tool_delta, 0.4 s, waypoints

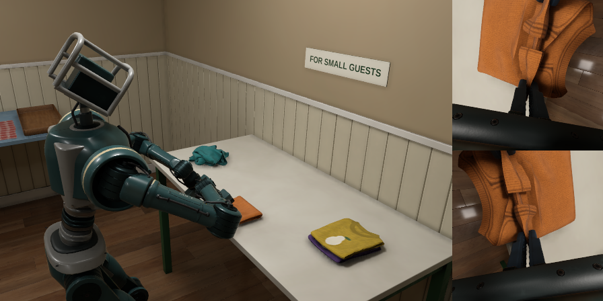R 8 830 1325, 39 83 39, 73 -54 42, 6. L -59 831 1436, 53 83 17, -73 54 -42, 7. Base. Camera 874, 0 38 92, 100 0 0

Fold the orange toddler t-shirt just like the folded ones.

R499495504498500500497 L499506504502500500499 B500500500
